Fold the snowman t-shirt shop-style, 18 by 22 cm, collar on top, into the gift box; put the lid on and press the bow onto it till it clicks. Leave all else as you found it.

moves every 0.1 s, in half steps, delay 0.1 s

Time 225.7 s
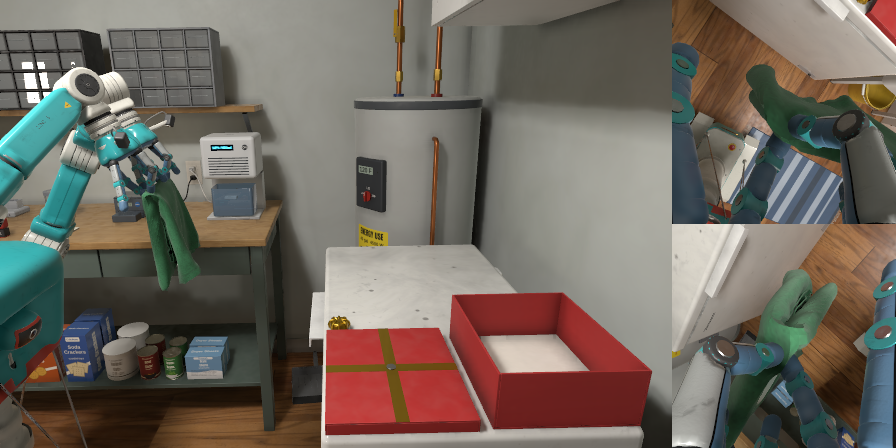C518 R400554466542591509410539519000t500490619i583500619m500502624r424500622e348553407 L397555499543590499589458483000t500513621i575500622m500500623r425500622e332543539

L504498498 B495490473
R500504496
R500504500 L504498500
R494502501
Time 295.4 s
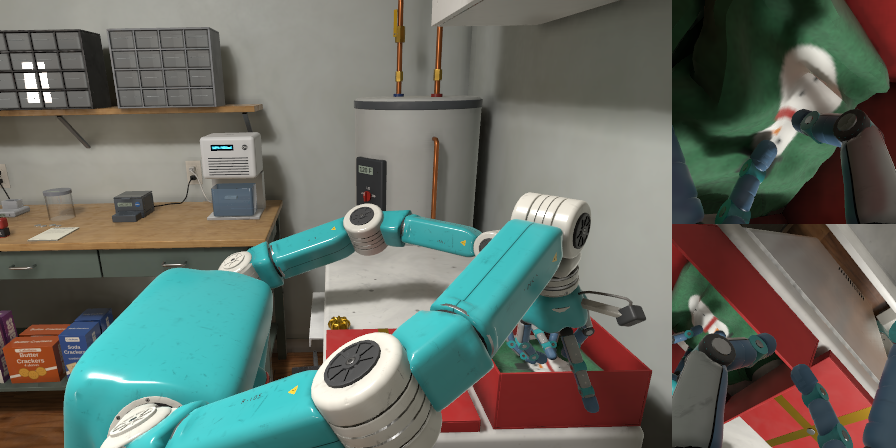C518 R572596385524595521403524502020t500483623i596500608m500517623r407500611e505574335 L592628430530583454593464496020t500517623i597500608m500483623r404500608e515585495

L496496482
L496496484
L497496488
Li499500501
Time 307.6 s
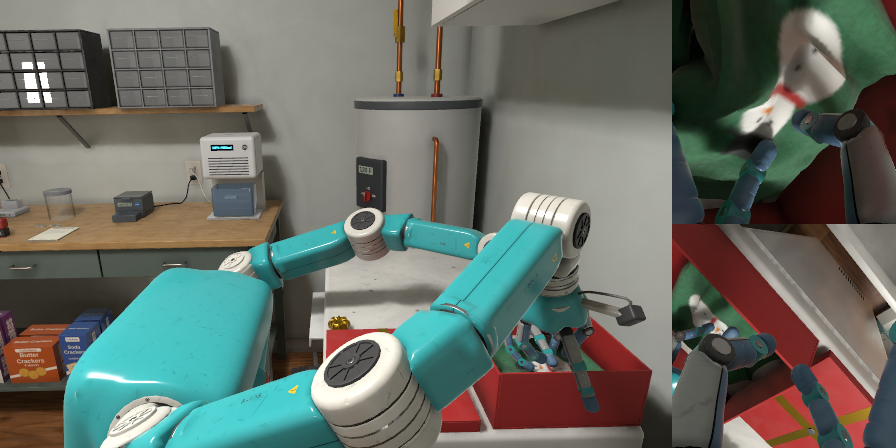C518 R572596385524595521403524502020t500483623i596500608m500517623r407500611e505574335 L589629425524585454596471496020t500517623i597500607m500483623r404500608e515586490

hold
hold
Li497500502
hold
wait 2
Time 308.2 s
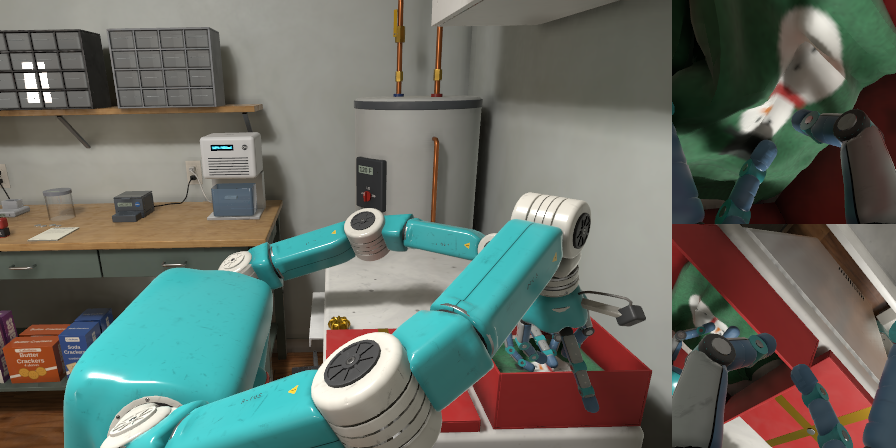C518 R572596385524595521403524502020t500483623i596500608m500517623r407500611e505574335 L588629425524585454596471496020t500517623i595500609m500483623r404500608e515586490

hold
Li499500501
hold
hold
Li500500501
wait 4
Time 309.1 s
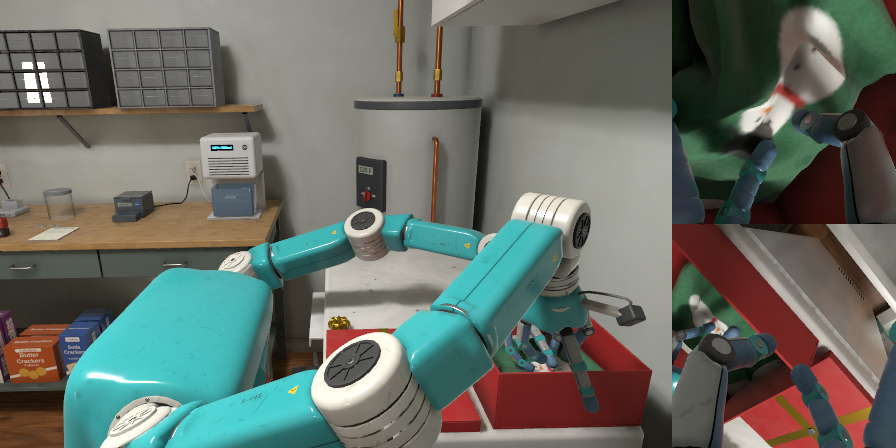C518 R572596385524595521403524502020t500483623i596500608m500517623r407500611e505574335 L588629425524585454596471496020t500517623i596500609m500483623r404500608e515586490

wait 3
L499492508
L498484516
L496470521
L496460521i500500499
L496454519i501500499
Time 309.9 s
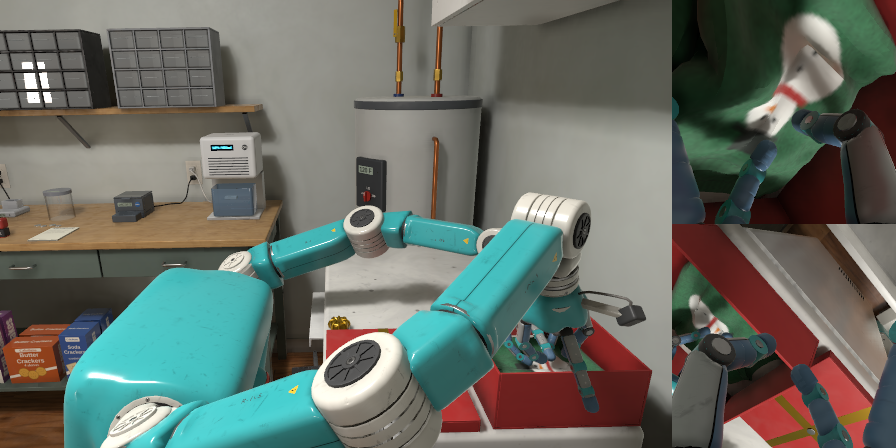C518 R572596385524595521403524502020t500483623i596500608m500517623r407500611e505574335 L588625429524585453596471496020t500517623i595500609m500483623r404500608e514583493

L494452517502498500500
L494448515502498498500
L494446515502498498500
L494446515502496498500
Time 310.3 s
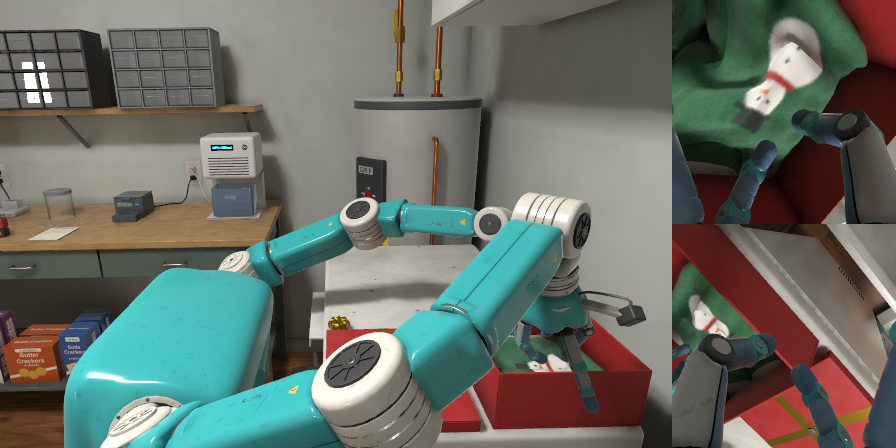C518 R572596385524595521403524502020t500483623i596500608m500517623r407500611e505574335 L587615432525585454595470496020t500517623i597500608m500483623r404500608e512579494

L494448515502496498500
L494452515502496498500
L494460517502498498500
L494472519502498498500
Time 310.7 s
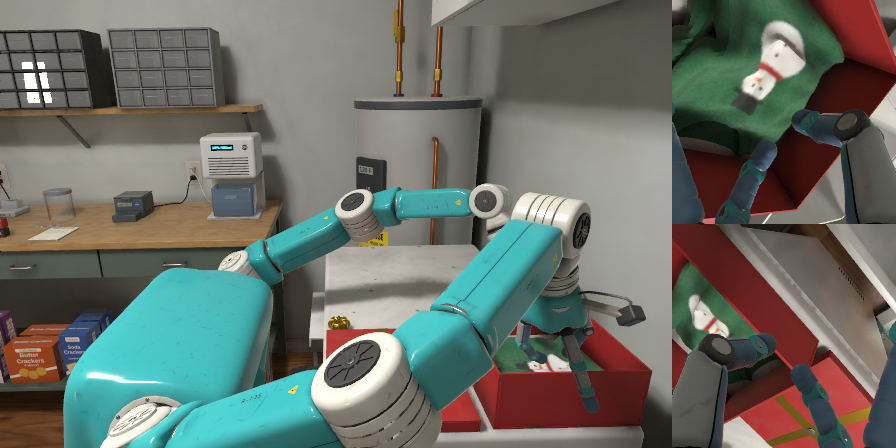C518 R572596385524595521403524502020t500483623i596500608m500517623r407500611e505574335 L587605435527586456595469499020t500517623i597500608m500483623r404500608e510574494

L492482521504496500500
L493490525506496501500
L493492527506498503500
L491494531506498503500
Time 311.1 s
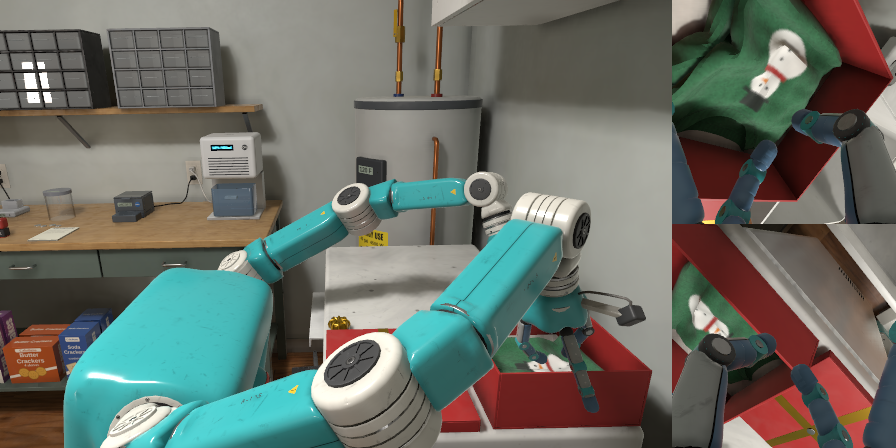C518 R572596385524595521403524502020t500483623i596500608m500517623r407500611e505574335 L586602440528587460595469500020t500517623i597500608m500483623r404500608e509572497

L491494533506496503500
L492492537506496503500
L490494539506496503500
L491494543506498503500
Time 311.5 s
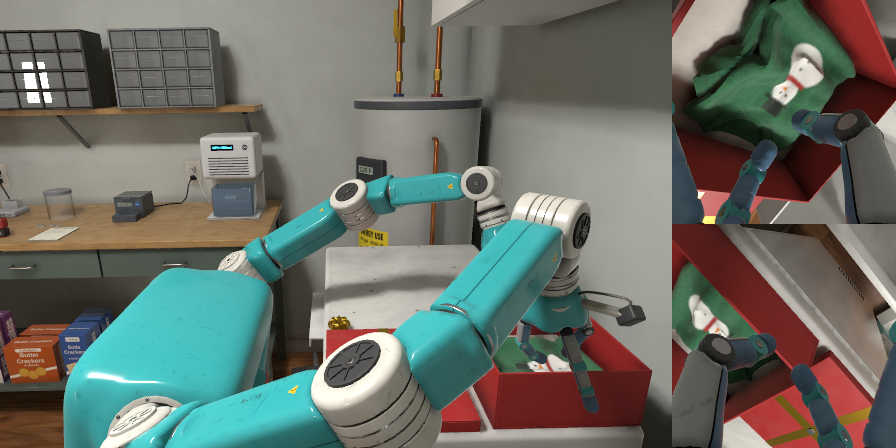C518 R572596385524595521403524502020t500483623i596500608m500517623r407500611e505574335 L584601448527590465596472501020t500517623i597500608m500483623r404500608e508570501

L491494545506498503500
L491496547506496503500e488488523
L491496549506496503500
L490494553506498503500
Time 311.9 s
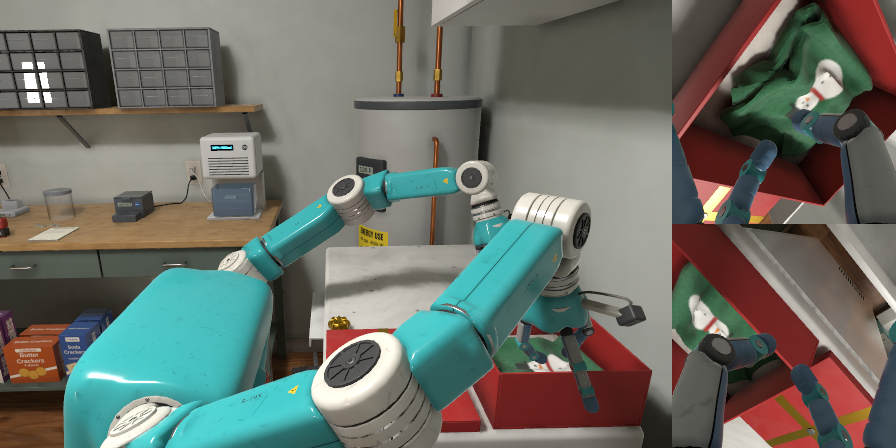C518 R572596385524595521403524502020t500483623i596500608m500517623r407500611e505574335 L583601458525592470597474502020t500517623i597500608m500483623r404500608e505568507

L490496555506498503500
L490496553506496503500
L491496547506496503500
L492496537
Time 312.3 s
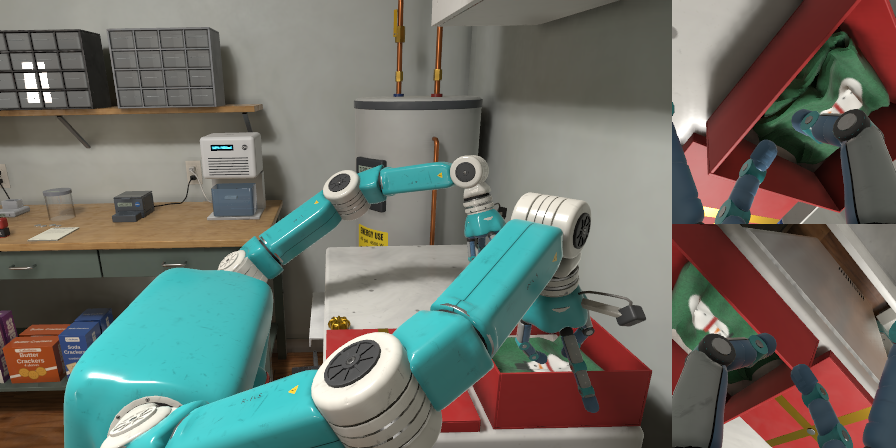C518 R572596385524595521403524502020t500483623i596500608m500517623r407500611e505574335 L581600470523594474597477503020t500517623i597500608m500483623r404500608e503567513

L495498527502500502500
L496498515
hold
L498496500
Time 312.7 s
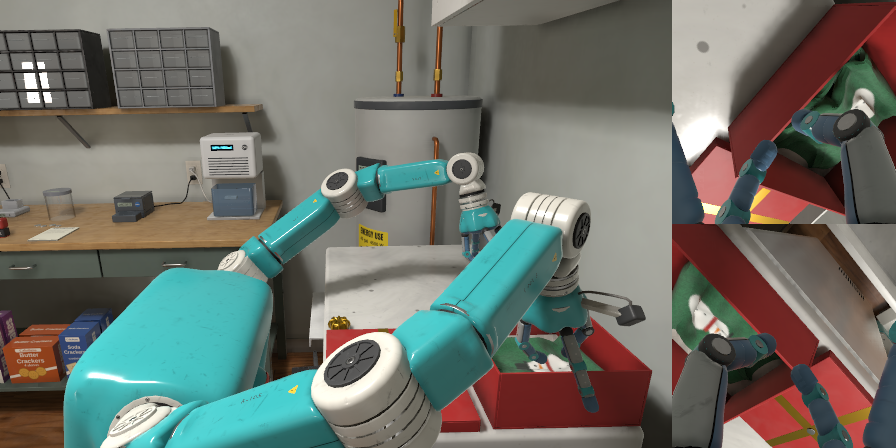C518 R572596385524595521403524502020t500483623i596500608m500517623r407500611e505574335 L580600475523594476597478503020t500517623i597500608m500483623r404500608e503567515

hold
L498496496
L497496488
L495494476498500500500
L496494462496500502500
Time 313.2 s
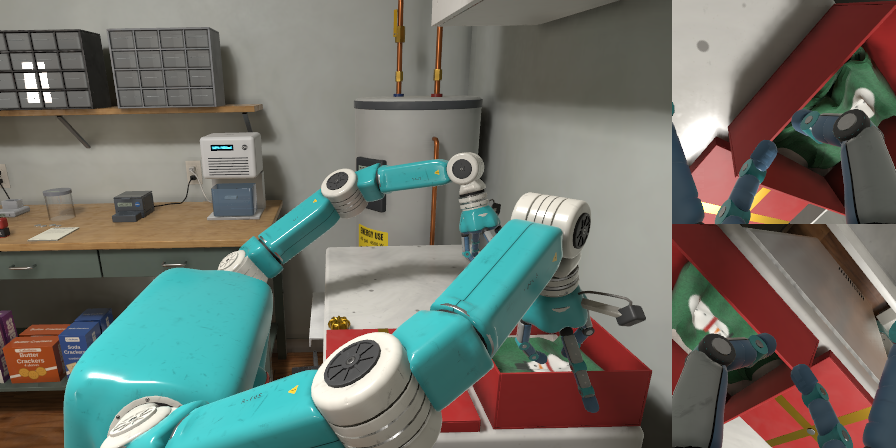C518 R572596385524595521403524502020t500483623i596500608m500517623r407500611e505574335 L580600473522594476597478503020t500517623i597500608m500483623r404500608e503567513

L495494454494502503500
L495496450494502503500
L495496450496502502500
L497496452496502502500
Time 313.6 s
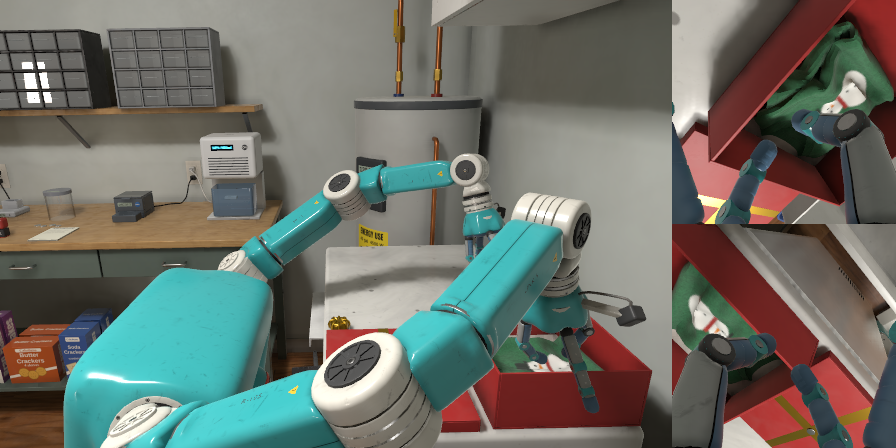C518 R572596385524595521403524502020t500483623i596500608m500517623r407500611e505574335 L579600463520594472598480503020t500517623i597500608m500483623r404500608e505568507

L497496454494502503500
L497496454494502503500
L497498454494502503500
L499502452494502501500
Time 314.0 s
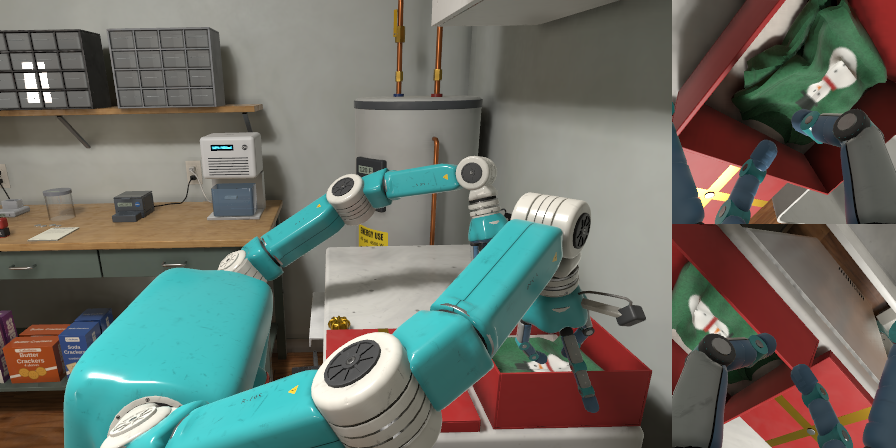C518 R572596385524595521403524502020t500483623i596500608m500517623r407500611e505574335 L579599453518593468598482502020t500517623i597500608m500483623r404500608e507569500

L501508452494500501500
L501516450494500501500
L499524452494502501500
L500528462494502501500
